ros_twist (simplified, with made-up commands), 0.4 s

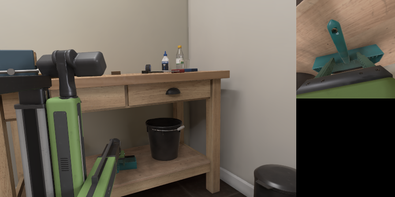R -21 848 340, -10 54 -83, -98 -18 0, 83. Camera 290 -577 1031, -4 99 -14, 100 4 -4

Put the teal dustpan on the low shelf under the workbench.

twist: {linear: {x: -0.001, y: 0.000, z: 0.107}, angular: {x: 0.04, y: 0.01, z: 0.00}}
gripper: {position: 0.083}
